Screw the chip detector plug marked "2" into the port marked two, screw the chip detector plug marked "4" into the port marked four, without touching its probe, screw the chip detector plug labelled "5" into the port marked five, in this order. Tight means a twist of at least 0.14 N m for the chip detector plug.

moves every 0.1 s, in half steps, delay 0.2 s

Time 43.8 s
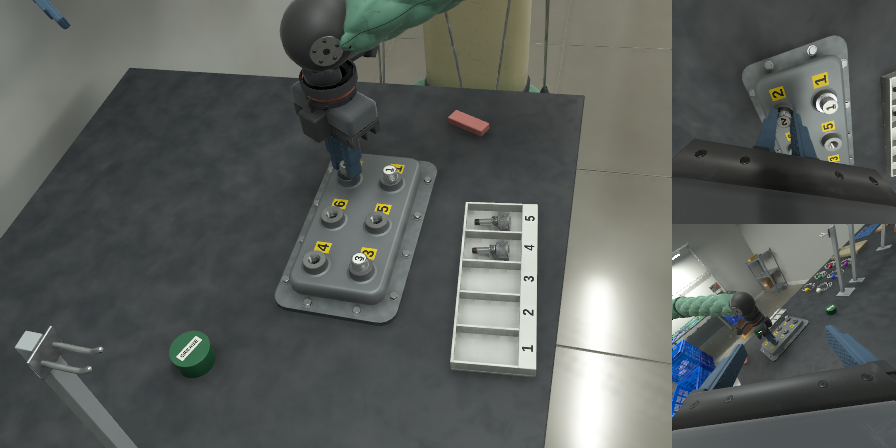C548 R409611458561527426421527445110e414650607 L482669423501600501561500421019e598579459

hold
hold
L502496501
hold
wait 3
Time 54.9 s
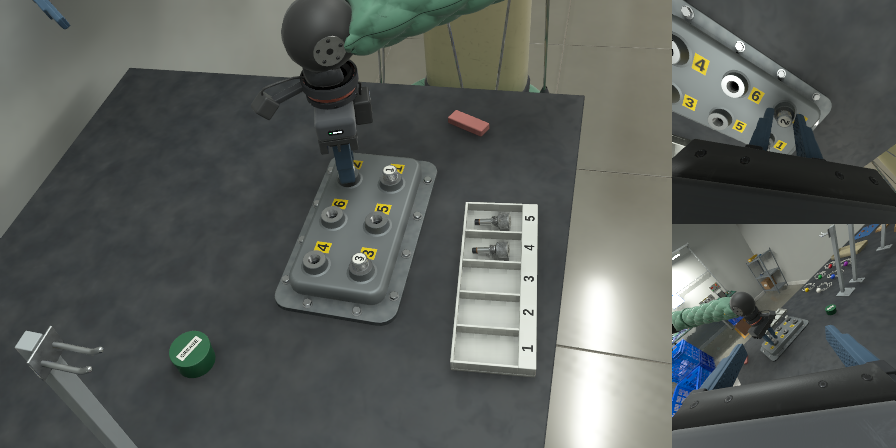C548 R409611458561527426421527445110e413650607 L482669423500600500486500599029e600595467

L502498501500388500500
L504498501500384500500
L502496501500386500500
L502498501499386498500
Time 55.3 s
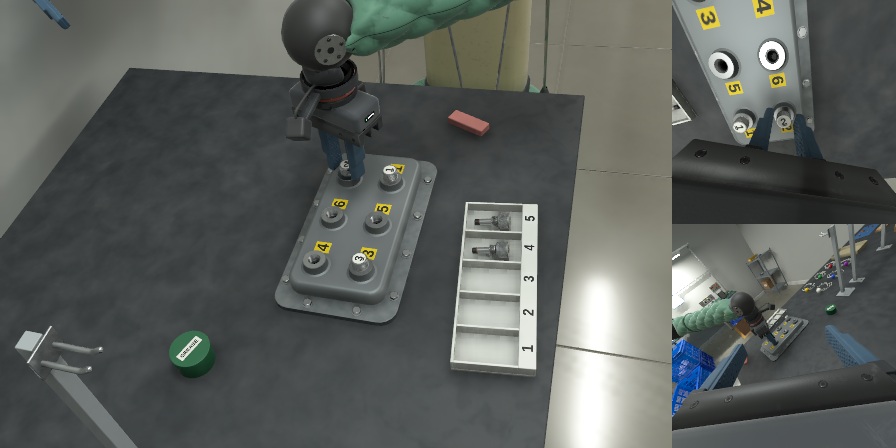C548 R409611458561527426421527445110e413650607 L482669423500600500417500556029e600603470

L501498502499384498500
L502498501498386501500e474542528
L502498501498386501500
L503498503500386500500
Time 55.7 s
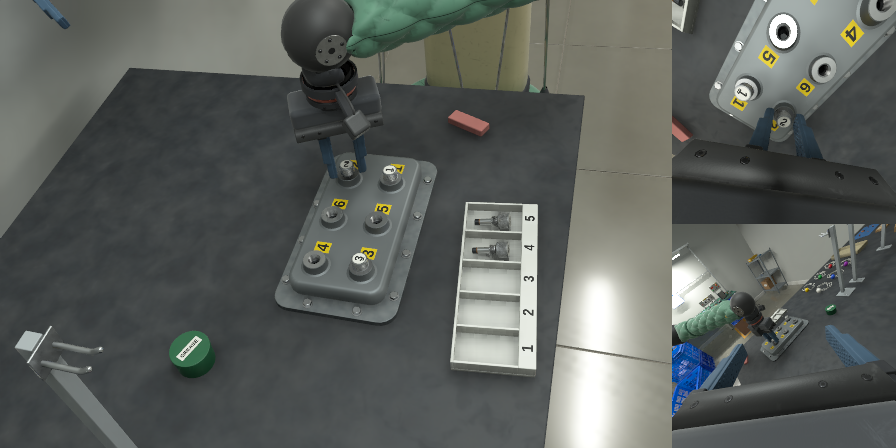C548 R409611458561527426421527445110e413650607 L482669423500600500403500476029e598610475

L502496501500386500500
L502498501500384500500
L501498502500384500500
L502498501499408498500
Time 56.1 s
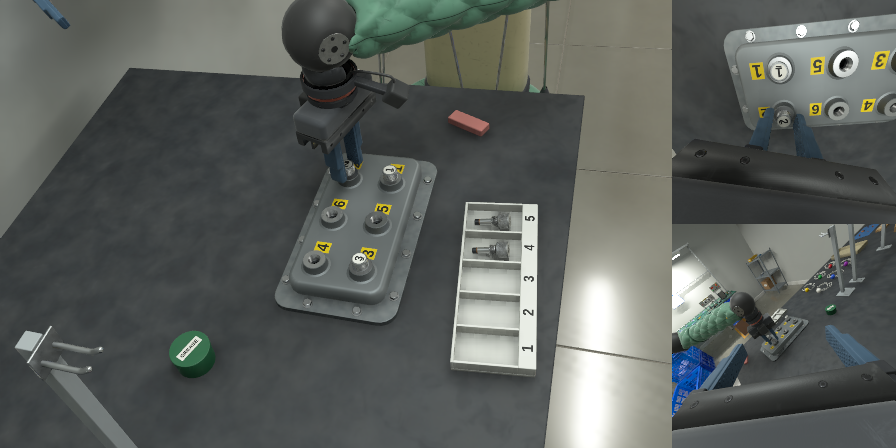C548 R409611458561527426421527445110e413650607 L482669423500600500452500412029e595619481

L502498501499452498500
L502496501
hold
hold
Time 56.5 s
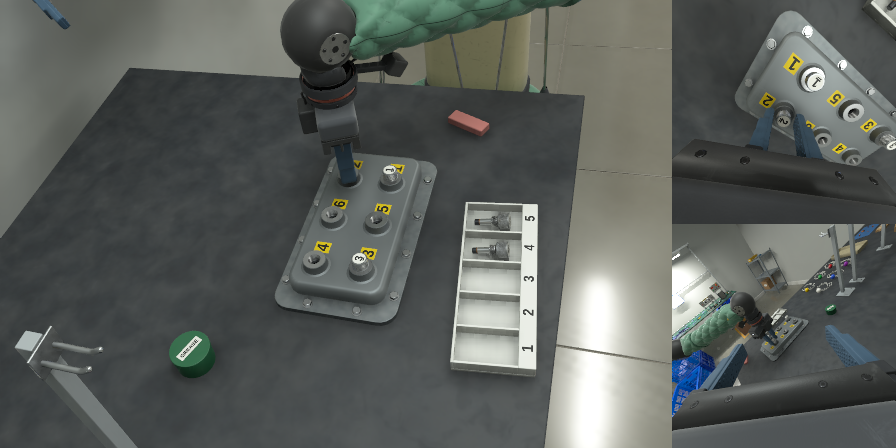C548 R409611458561527426421527445110e413650607 L482669423501600500512500401029e591625486

hold
L502496501500500500471
hold
hold
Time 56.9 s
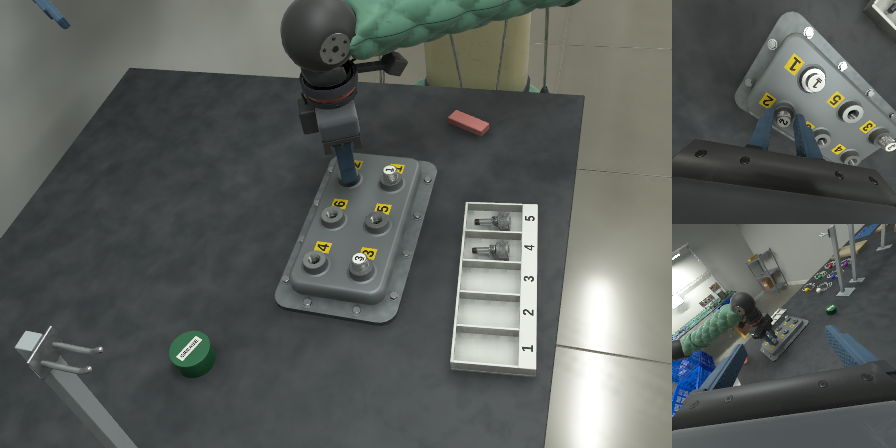C548 R409611458561527426421527445110e413650607 L482669423501600500512500401029e591625486

hold
L502498499501508502500
L502498499501548502500
L502498499500588500500
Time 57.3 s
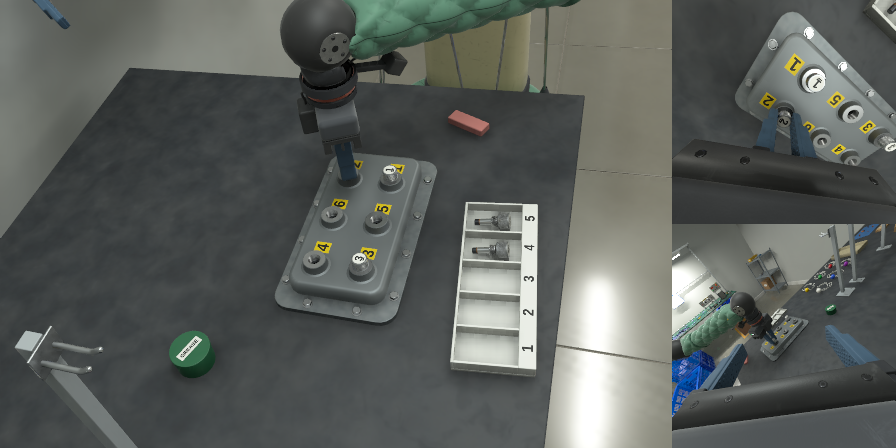C548 R409611458561527426421527445110e413650607 L482669423501600500512500401019e591625486

L502498499500612500500e506462469
L502498501500616500500
L502498501500616500500
L502498501500614500500
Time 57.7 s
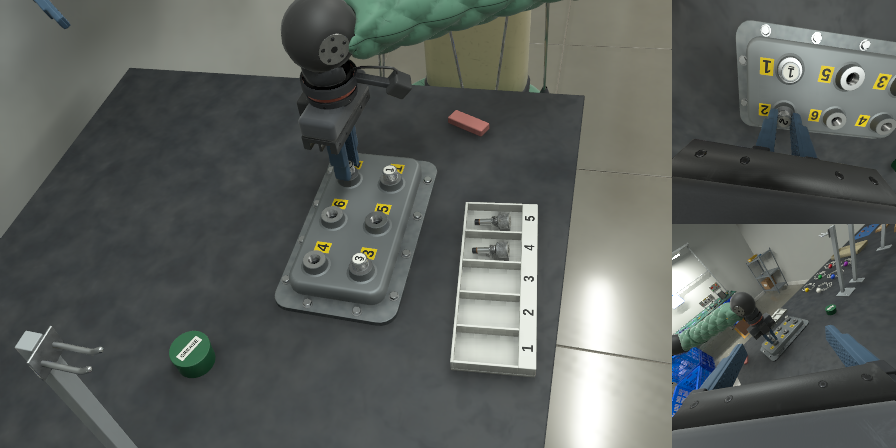C548 R409611458561527426421527445110e413650607 L482669423500600500451501413019e594619482

L502498501500616500500
L502498501500616500500
L502498501500616500500
L502498501500614500500
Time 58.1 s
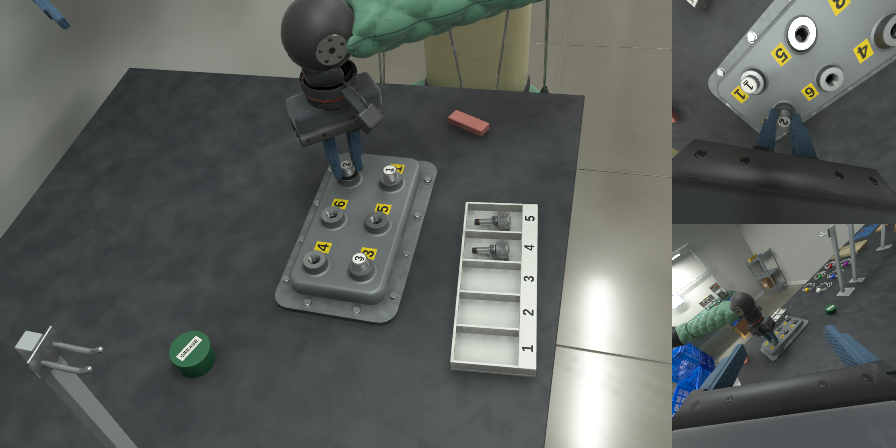C548 R409611458561527426421527445110e413650607 L482669423501600500403501477019e597611475

L502498501500614500500
L502498501501618502500
L502498501501618502500
L502498501500614500500e490476486
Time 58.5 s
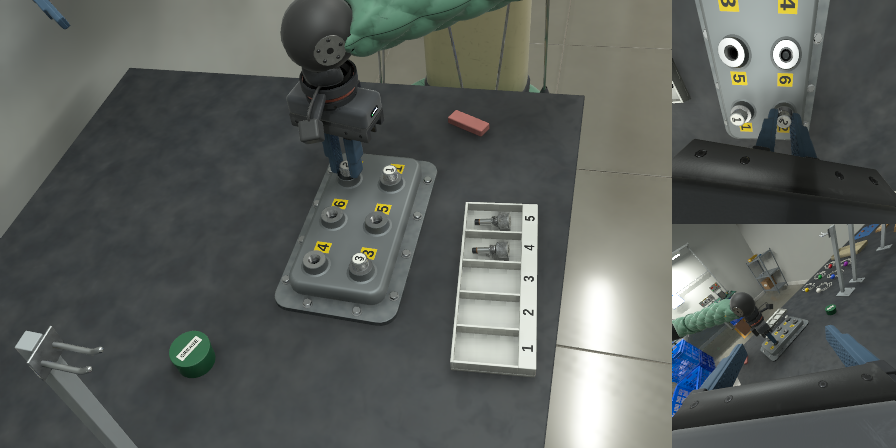C548 R409611458561527426421527445110e413650607 L482669423500600500418500557019e599603470

L502498501500612500500
L502498501500612500500
L504498501500614500500
L504498501500616500500
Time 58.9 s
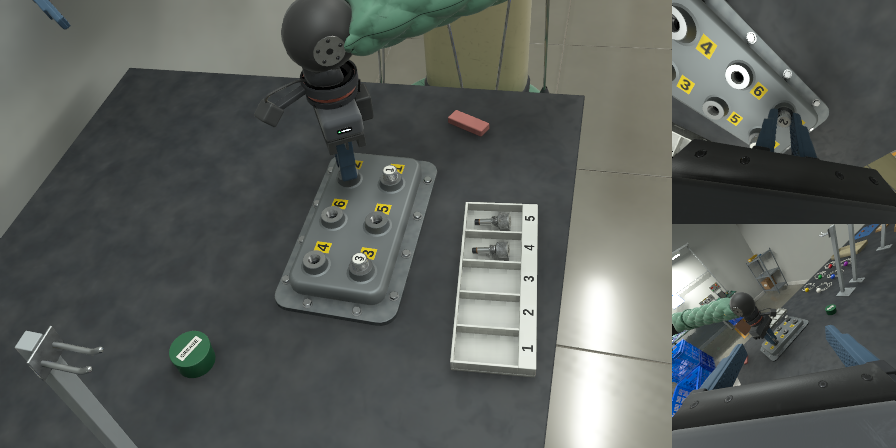C548 R409611458561527426421527445110e413651607 L482669423500600500486500599019e600597467

L504498501500616500500
L504498501500616500500
L502498501500616500500
L502498499500614500500
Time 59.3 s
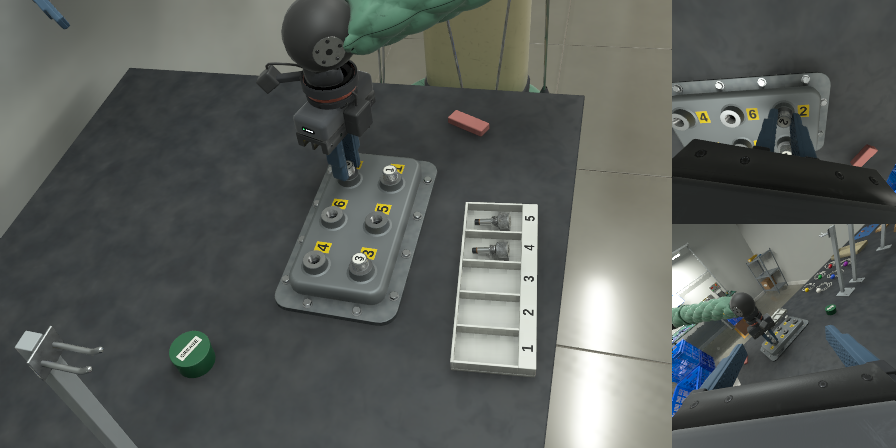C548 R409611458561527426421527445110e413650607 L482669423500600500564500576019e600590464

L502498499500614500500
L504498499500616500500
L502498499500616500500
L502498499500616500500
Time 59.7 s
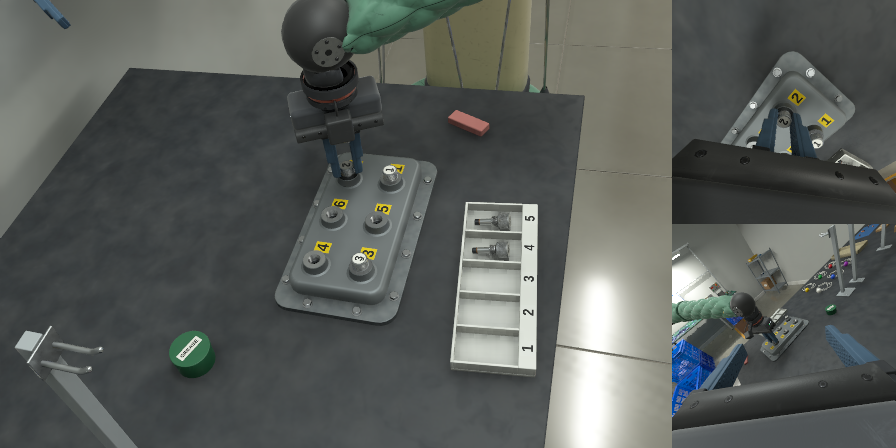C548 R410611458561527426421527445110e413650607 L482669423500600501600500504019e600584461

L502498499500618500500
L502498499500606500500
L502498499500570500500
hold
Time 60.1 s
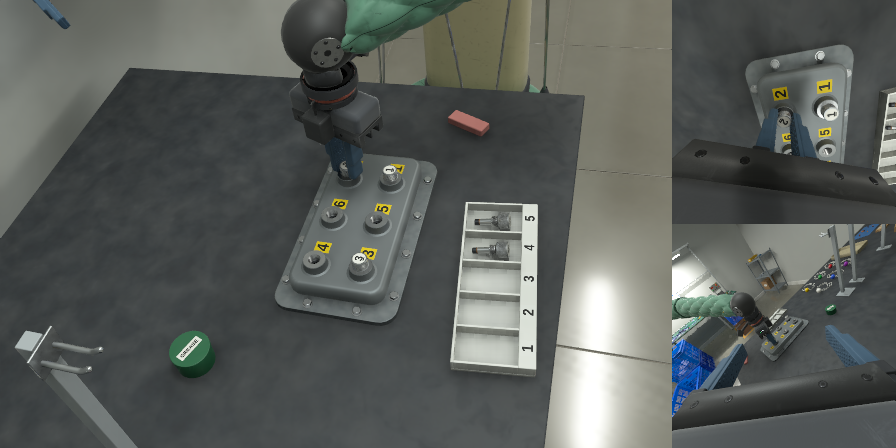C548 R409611458561527426421527445110e413650607 L482669423500600501570500429019e599579460

L502498499500504500500
hold
hold
L502496501500500500500
hold
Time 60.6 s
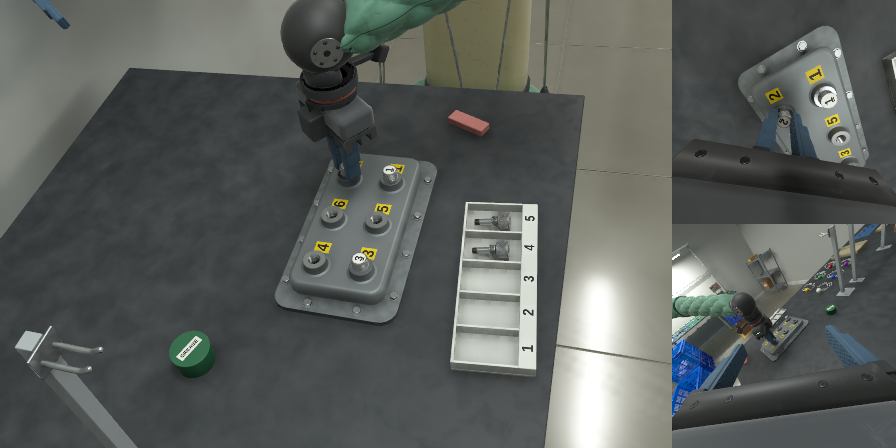C548 R409611458561527426421527445110e413650607 L482669423501600501554500416019e598578459

hold
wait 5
L502496501500500500510
hold
hold
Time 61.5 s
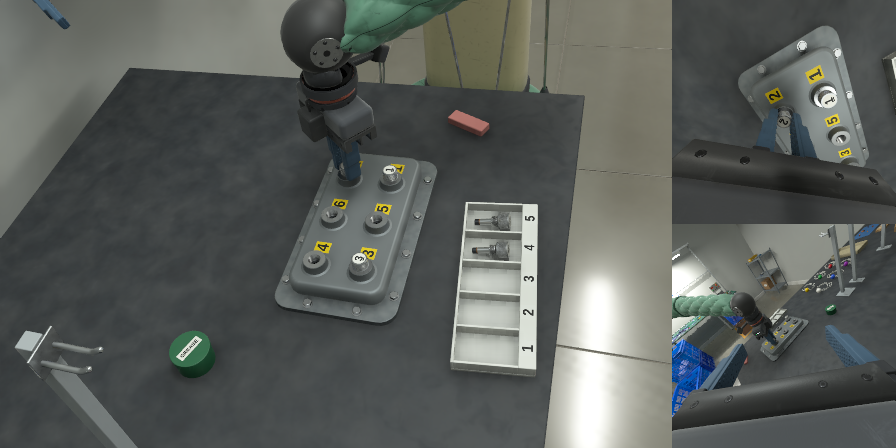C548 R409611458561527426421527445110e413650607 L482669423501600501554500416019e598578459

hold
hold
L502498501498474501500
L502498501498434501500
L502498501500404500500
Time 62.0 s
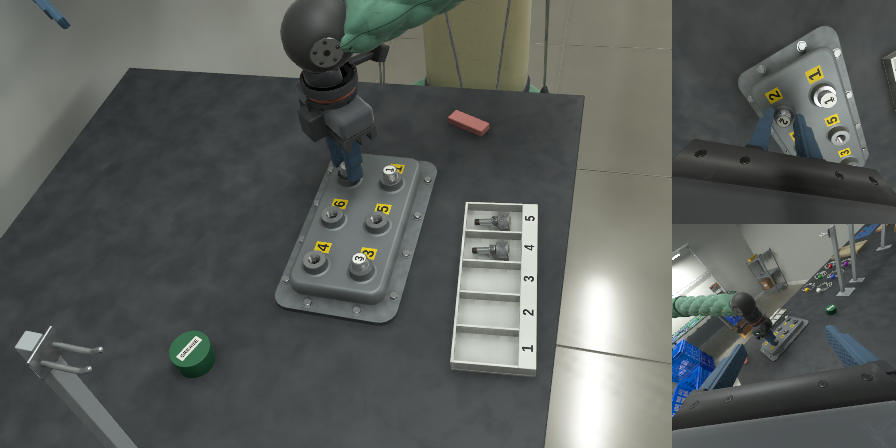C548 R409611458561527426421527445110e413650607 L482669423501600501554500416029e598577459

L502498501501392502500
L500498500501390502500
L502498501500386500500
L502496501500386500500
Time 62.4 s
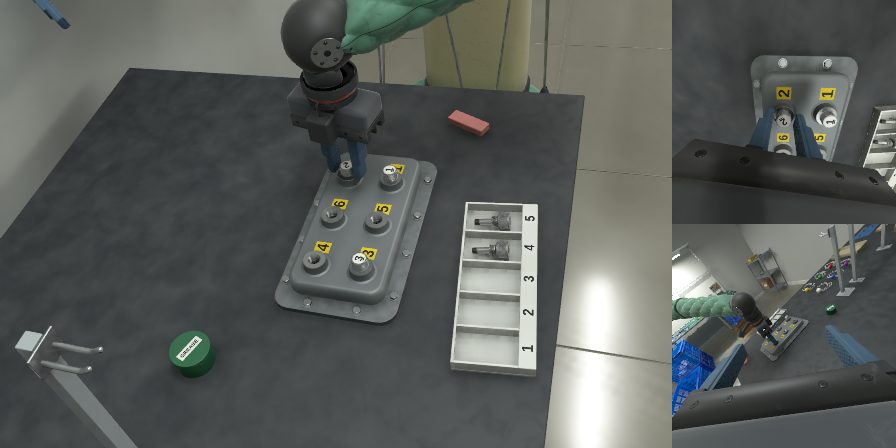C548 R409611458561527426421527445110e413650607 L482669423500600501592500460029e599581460

L502496501500388500500
L502498501500388500500
L502498501500388500500
L502496501498388501500
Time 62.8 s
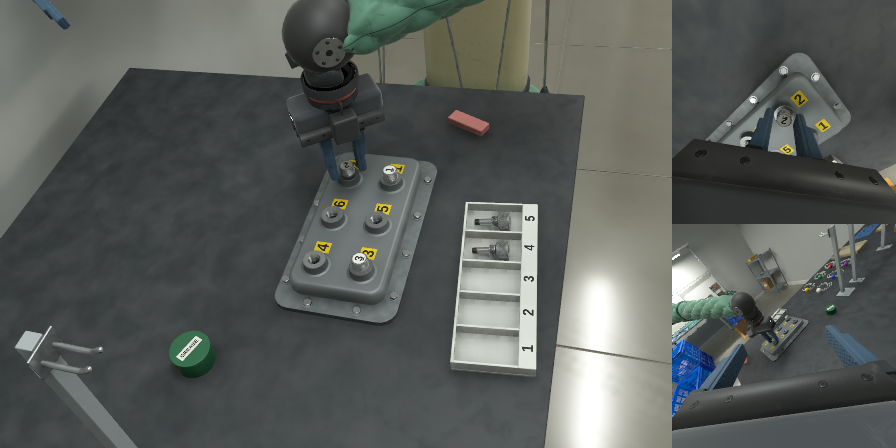C548 R409611458561527426421527445110e413650607 L482669423500600501592500540029e600585462

L502498501498388501500
L502498501500388500500
L502496501500390500500e486536516
L501498502500390500500
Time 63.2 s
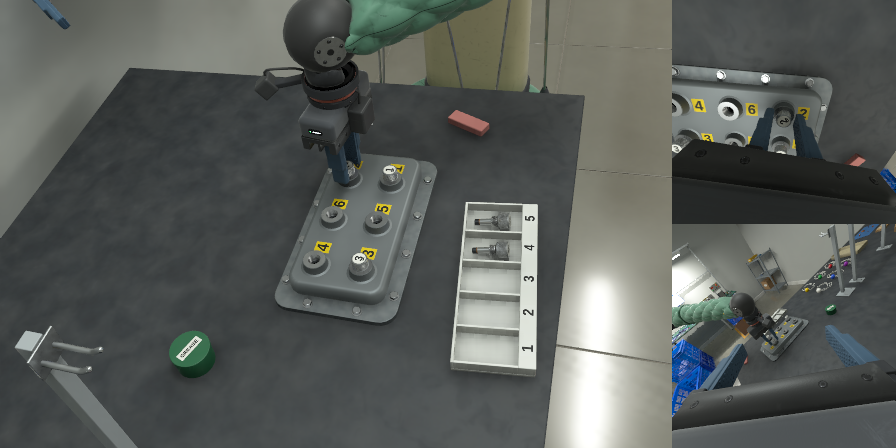C548 R409611458561527426421527445110e413650607 L482669423499600500533500594029e601590464

L501498502500388500500
L502498501500388500500
L502498501500388500500
L502498501500386500500
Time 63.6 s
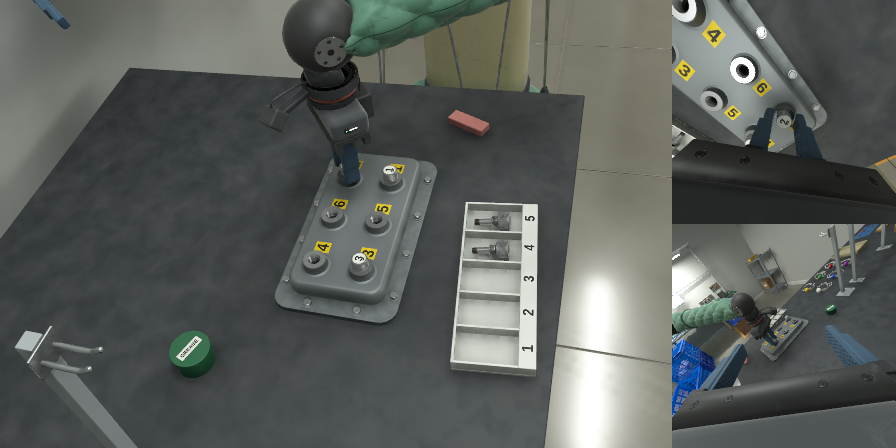C548 R409611458561527426421527445110e413650607 L482669423500600500454500589029e600597467

L502496501500388500500
L504498501499388498500
L502498501499388498500
L502498501500388500500e476542525
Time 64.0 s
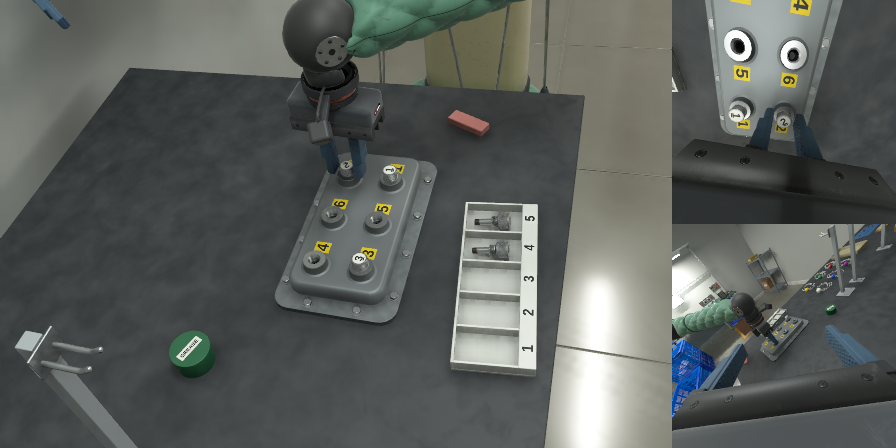C548 R409611458561527426421527445110e413650607 L482669423500600500404500527029e600603471

L501496502498386501500
L502498501500390500500
L502498501500390500500
L502498501500390500500
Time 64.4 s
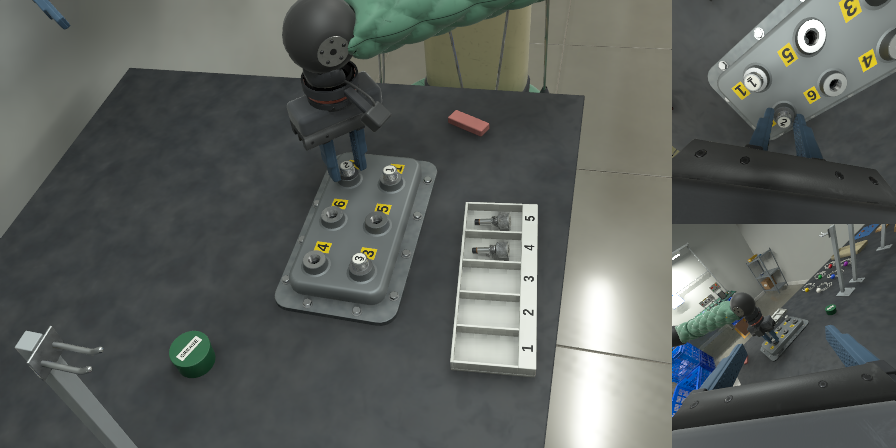C548 R409611458561527426421527445110e413650607 L482669423500600500414500448029e598611476

L502496501499388498500
L502498501499410498500
L501498502500452500500
hold
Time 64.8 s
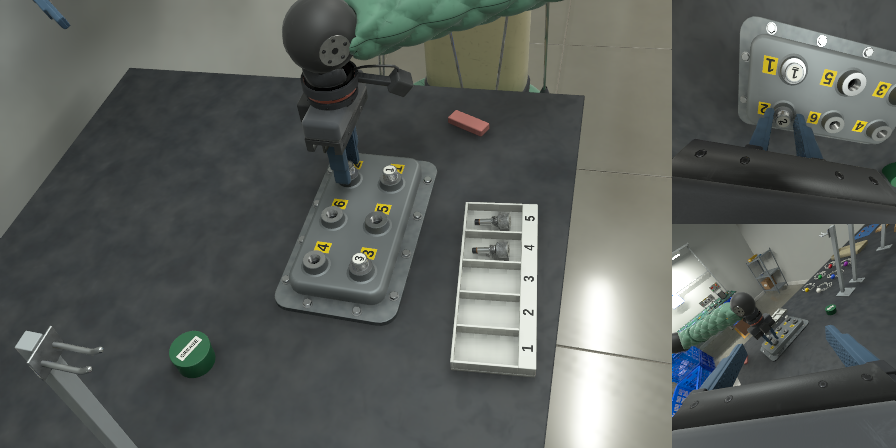C548 R409611458561527426421527445110e413650607 L482669423500600500478500402029e595619481

hold
hold
L502496501500500500471
hold
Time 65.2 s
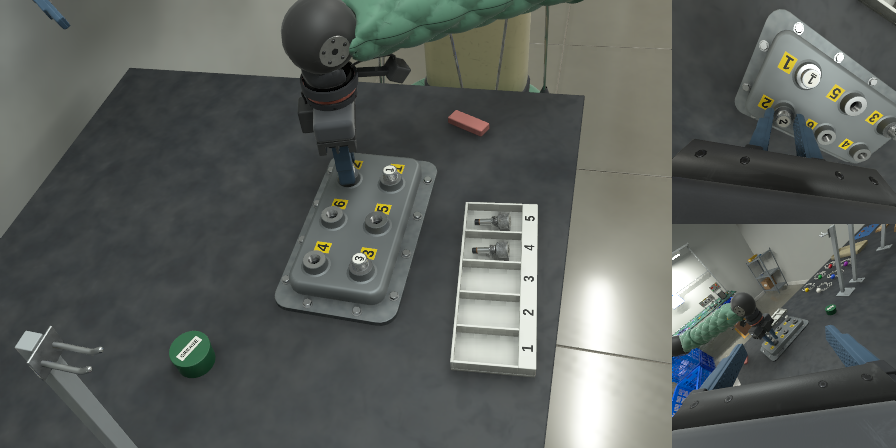C548 R409611458561527426421527445110e413650607 L482669423500600501500501400029e594621483

hold
hold
L502496501498520501500
L502496501498564501500
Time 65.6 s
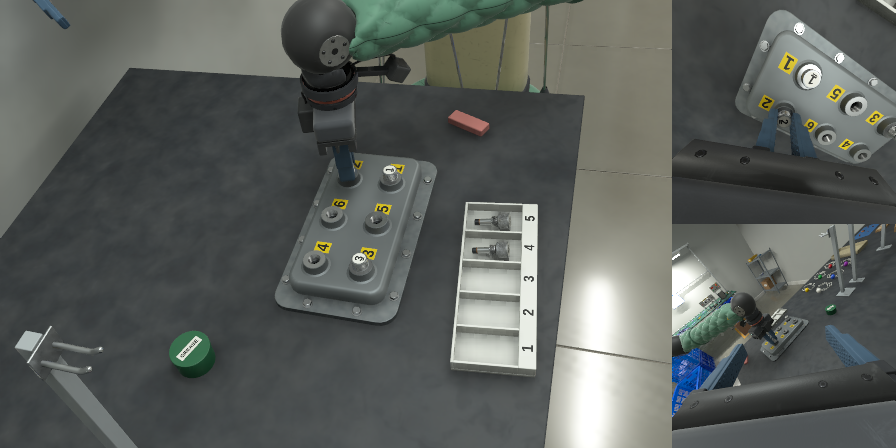C548 R409611458561527426421527445110e413650607 L482669423500600501500501400019e594621483

L502496501500598500500
L502496501500612500500
L502496501500616500500
L502496501500616500500
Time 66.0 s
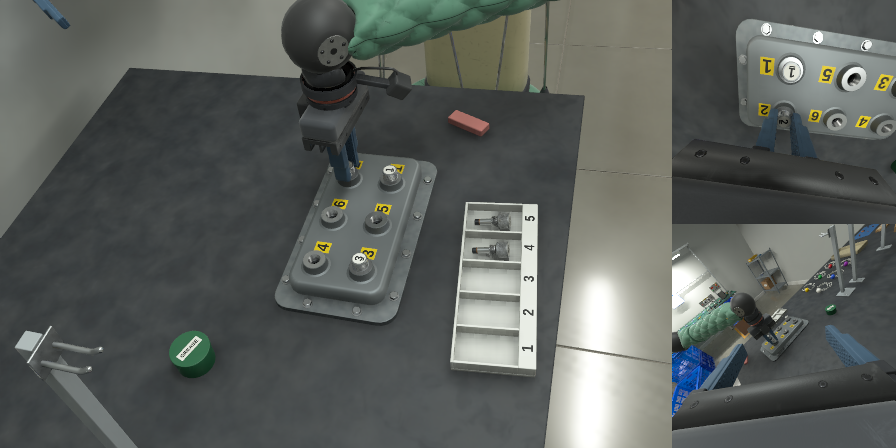C548 R409611458561527426421527445110e413650607 L482669423500600500452500412019e596617479

L502496501500616500500e496466478
L502496501500616500500
L502496501500612500500
L502496501500612500500
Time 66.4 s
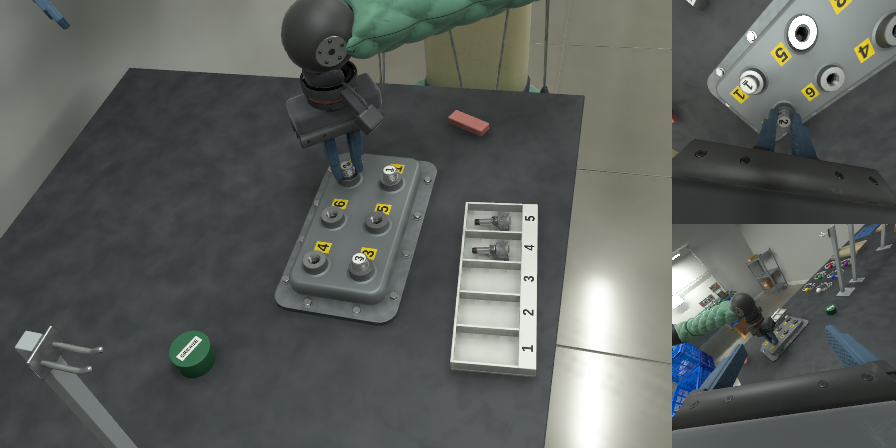C548 R409611458561527426421527445110e413650607 L482670423500600500403500477019e598609474

L502496501500612500500
L502496501500612500500
L502496501500614500500
L502496501501612502500
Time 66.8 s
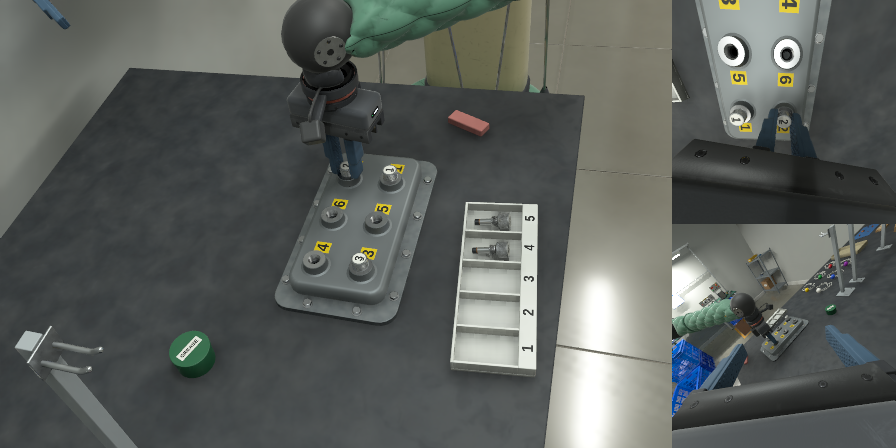C548 R409611458561527426421527445110e413650607 L482670423500600500417500555019e600601470

L502496501500608500500
L502496501500594500500
L502496501500578500500
L502496501500564500500
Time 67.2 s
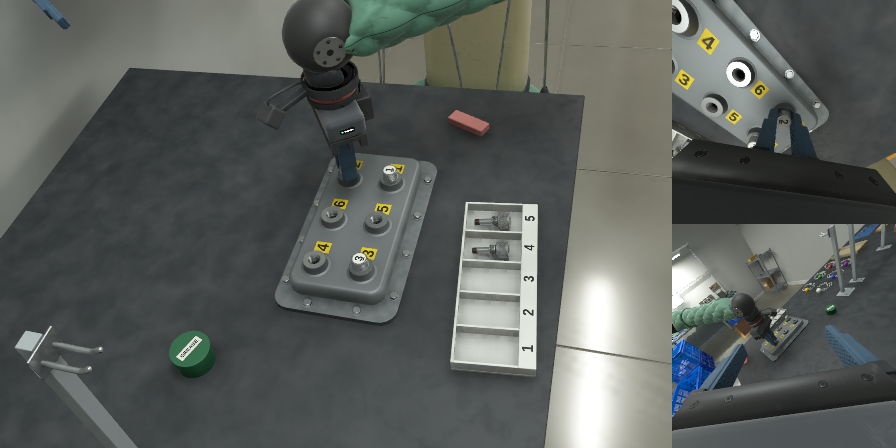C548 R409611458561527426421527445110e413650607 L482670423500600500481500598019e600595466

L502496501500554500500
L502496501500546500500
L502496501500538500500
L502496501500534500500
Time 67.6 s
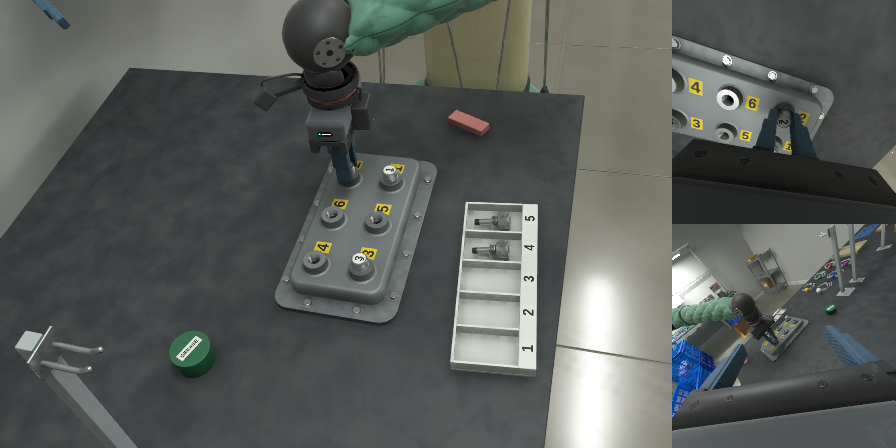C548 R409611458561527426421527445110e413650607 L482670423500600500525500597019e600591464

L502496501500528500500
L502496501500524500500
L502496501500518500500
hold
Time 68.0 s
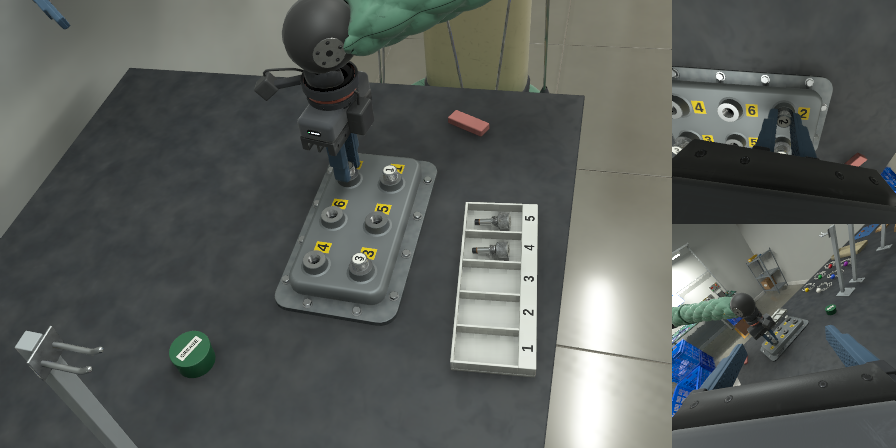C548 R409611458561527426421527445110e413650607 L482670423500600500546500589019e600589463

hold
L502496501501502502510
L502496501501502502504
hold
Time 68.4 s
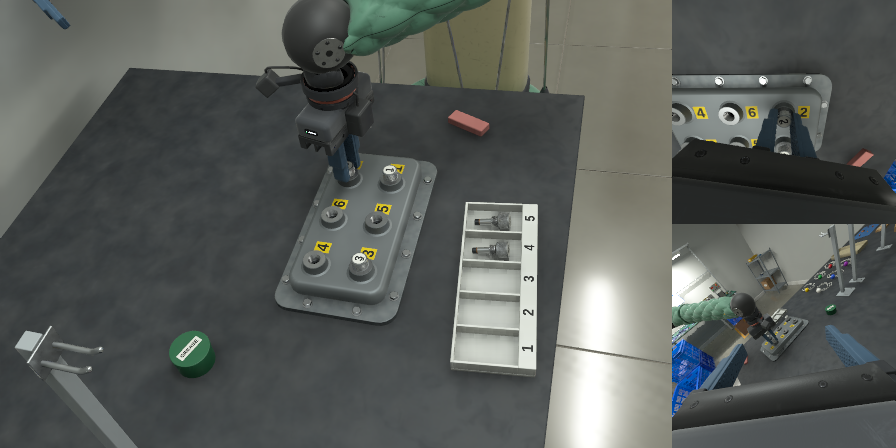C548 R409611458561527426421527445110e413650607 L482670423500600500551500586019e600588463

hold
L502498501
hold
L502496501
L502482501501498502500
L506468498501498504500
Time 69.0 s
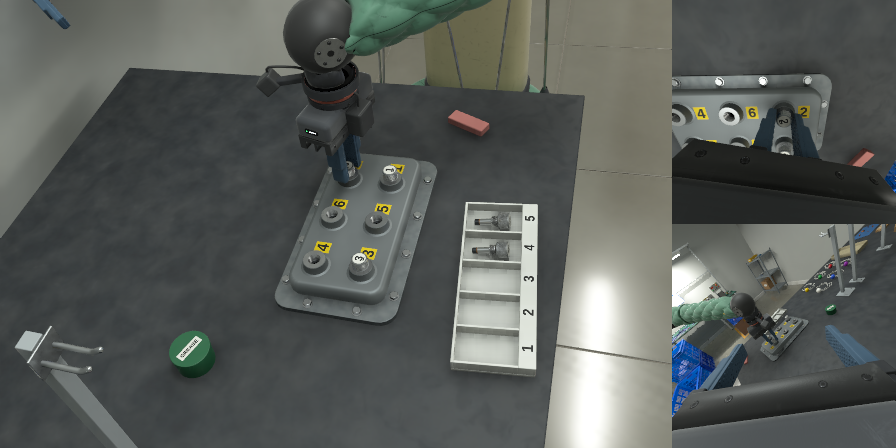C548 R409611458561527426421527445110e413650607 L482670423499600500551500586023e600589463

L515458494503496512500
L527458486507492519500
L547462475511488526500
L564466462512488530500
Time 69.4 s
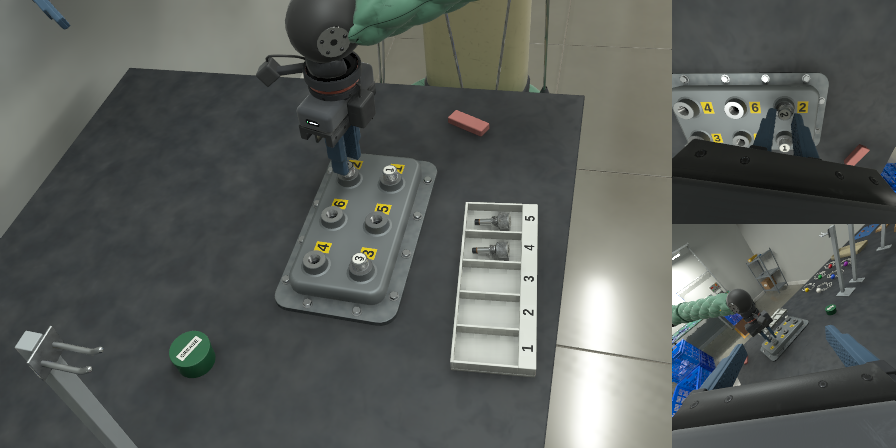C548 R409611458561527426421527445110e413650607 L483664422496600501550501587023e604587463

L581474453513488532500
L588482449510488530500
L594490443510488528500
L593496444512490528500
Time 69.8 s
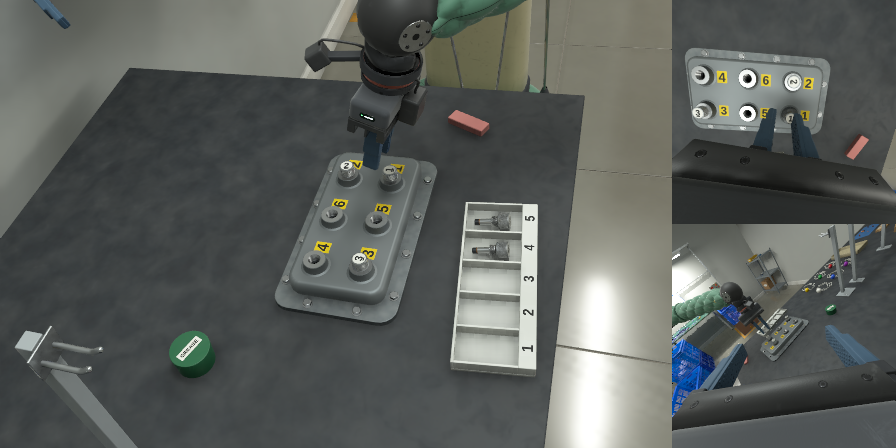C548 R410611458561527426421527445110e413650607 L495658415476597508542503591023e622588466

L593502444512488528500
L593506444510488528500
L587514447510488528500
L587522445510488528500
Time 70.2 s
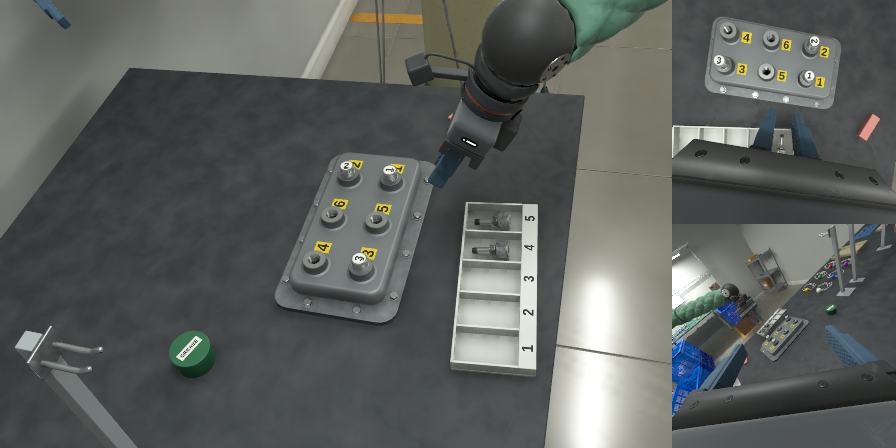C548 R410611458561527426421527445110e413650607 L514657403456589513534503594023e639590472

L568528455510488528500
L556532462510488528500
L537534476508490523500
L519528487506494515500
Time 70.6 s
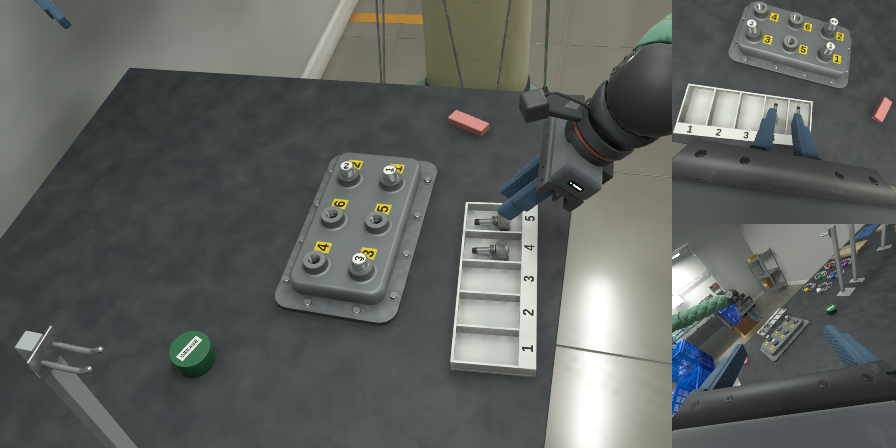C548 R410611458561527426421527445110e413650607 L531662391437577514525502597023e647596479

L505520497503496510500
L500512500
L499504502
L499498502500500500500
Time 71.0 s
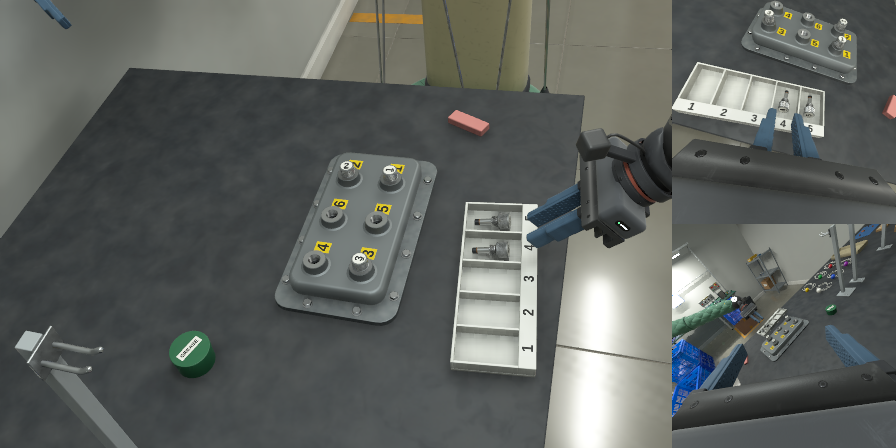C548 R410611458561527426421527445110e413650607 L537669387427567515520500598023e647602482

hold
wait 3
L499494502
L497494503
hold
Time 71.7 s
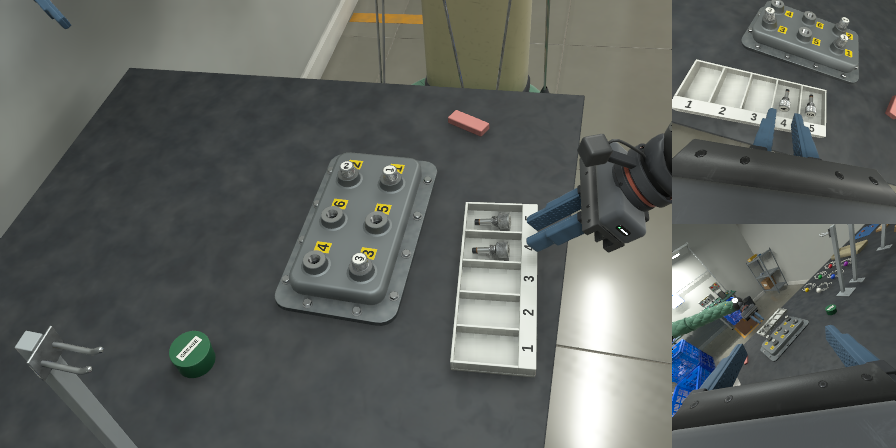C548 R410611458561527426421527445110e413650607 L537670387427567514519500598023e646603482

hold
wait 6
L483504507
L468510511
L462514512
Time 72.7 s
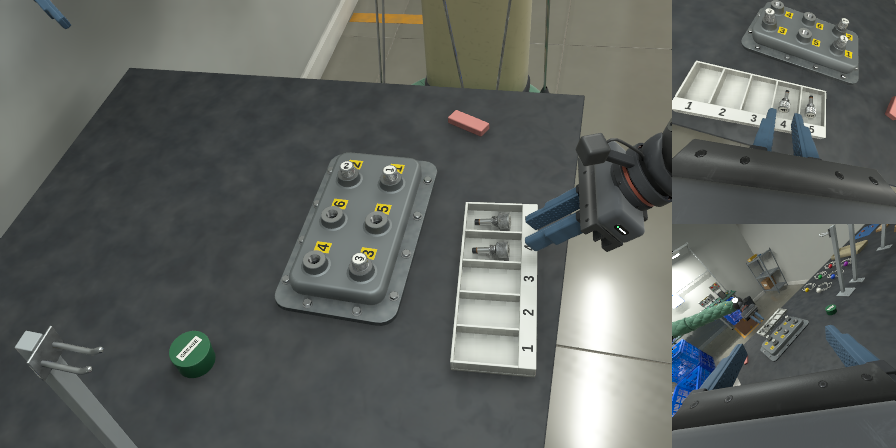C548 R410611458561527426421527445110e413650607 L537669387427567514519500598023e646603482

L469514508
L477514508
L486512508
L494506508
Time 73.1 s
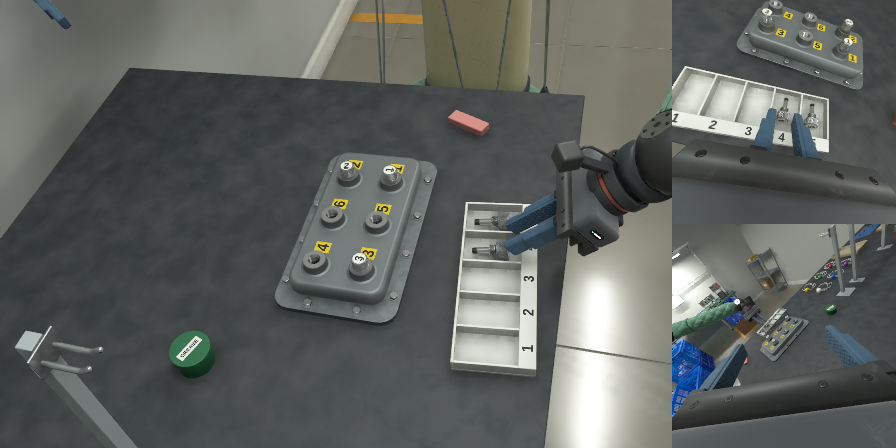C548 R410611458561527426421527445110e413650607 L530673389427567514519500598023e642605482

L496502507
L500500506
L499502504
L501504502
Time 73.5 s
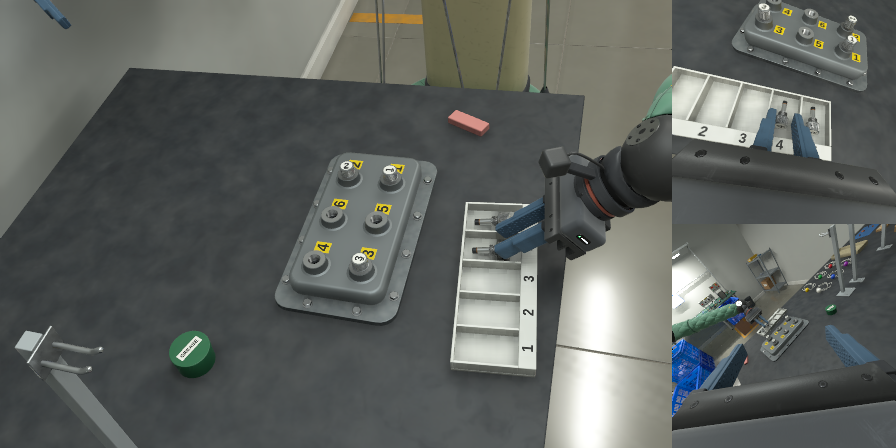C548 R410611458561527426421527445110e413650607 L528675390427567514519500598023e641606482

L501506502
L501506502
L499504502
L499500502
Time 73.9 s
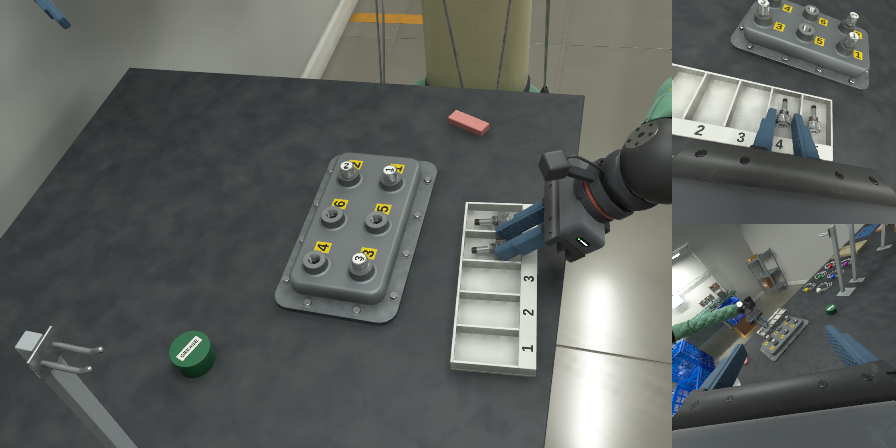C548 R410611458561527426421527445110e413650607 L528677390427567514519500598023e640607482

hold
hold
hold
hold
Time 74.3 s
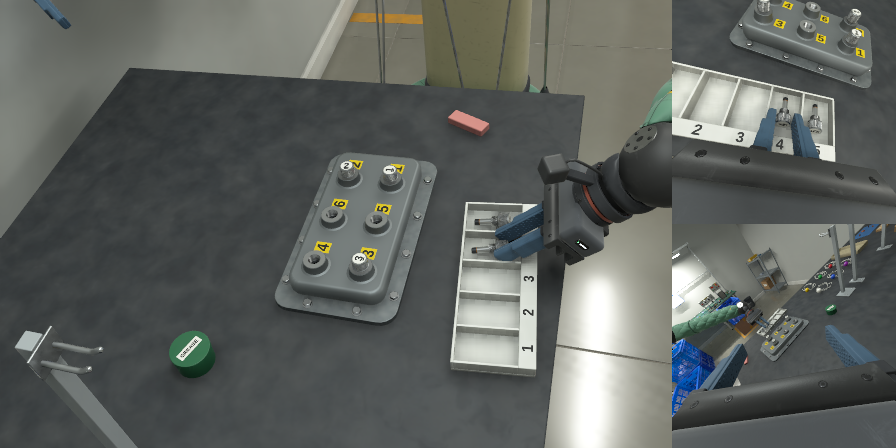C548 R410611458561527426421527445110e413650607 L528678390427567514519500598023e640607482

L501498502500500500477
hold
hold
hold
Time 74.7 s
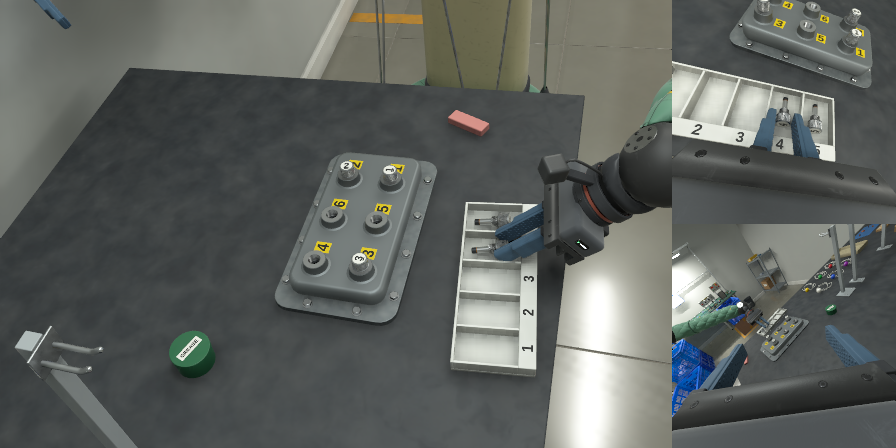C548 R410611458561527426421527445110e413650607 L528678390427567514519500598023e640607482

L499494502
L499480502498500499500
L499464502497502497500
L496452501492508492500
L492450500488512487500
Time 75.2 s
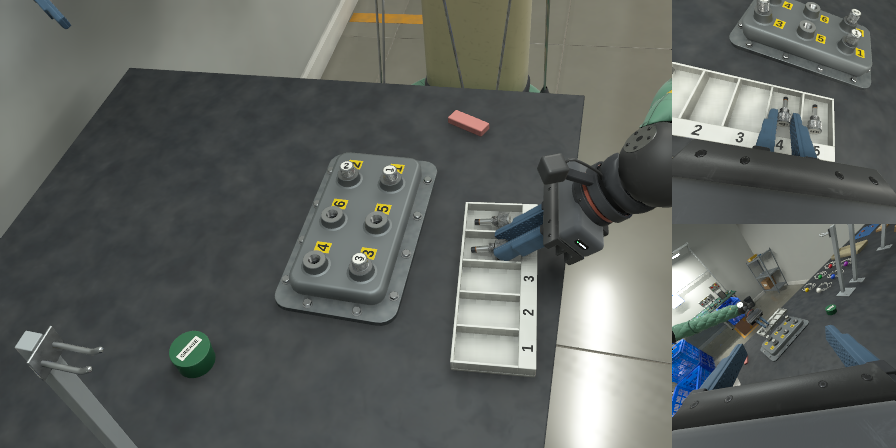C548 R410611458561527426421527445110e413650607 L528677390427567514519500598019e640607482

L485448498485516481500
L479446498482518478500
L470448498479520477500
L464450497479520475500
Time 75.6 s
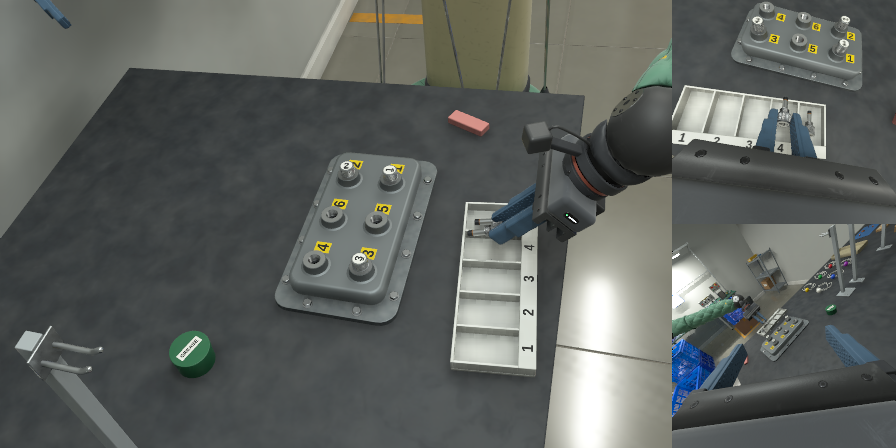C548 R410611458561527426421527445110e413650607 L526667390435574514527506596019e642600479

L458454497479520475500
L454460498477520475500
L449464497477520475500
L446468498479520475500
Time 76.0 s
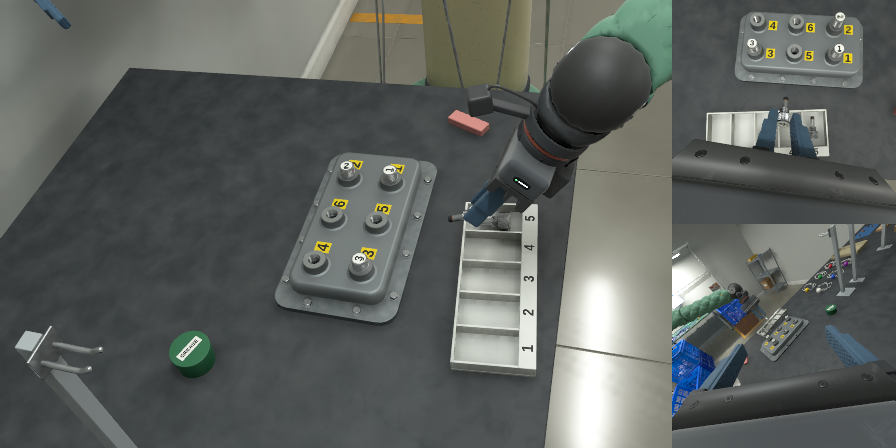C548 R410611458561527426421527445110e413650607 L519658389450586510542514590019e636591472

L444472499479520475500
L440476500479520475500
L441480497479518475500
L441484497477518475500
